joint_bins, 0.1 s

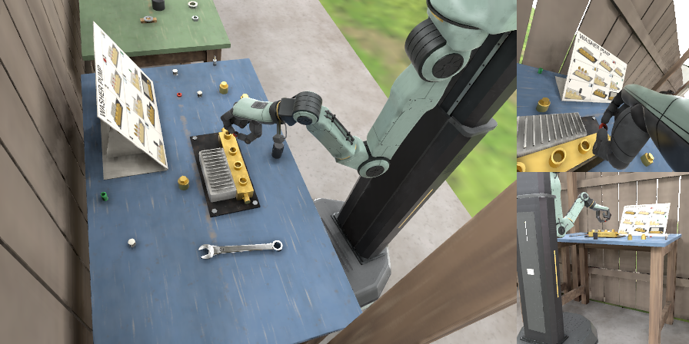R joints 17 -4 141 -24 -88 27, 480 -204 976, 25 -17 -95, 57 -77 29, 4, tips 22 38 128, 24 69 131, 8 54 76, -13 52 67. Torso joints 626. Base. Camera 812 483 1817, -33 -51 -80, -91 41 11

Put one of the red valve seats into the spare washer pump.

115 131 125 123 116 131 1 128 128 128 128 128 128 128 128 128 128 128 128 128 128 128 128
